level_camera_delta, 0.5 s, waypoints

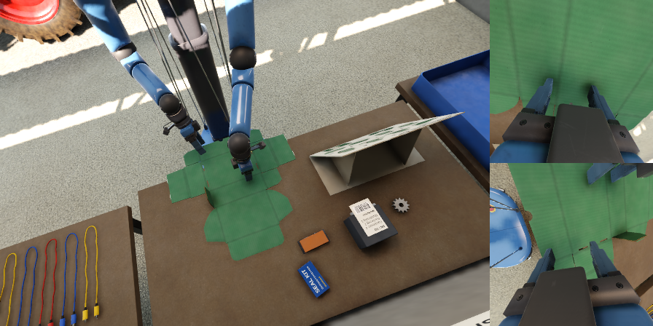R -284 843 514, 34 87 -36, 24 -45 -86, 70. L -95 894 412, 0 100 0, -33 0 94, 70. Base. Camera 1717, -10 89 45, 99 11 0

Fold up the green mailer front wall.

R479545546498500496500 L503515488500500500500 B500500500
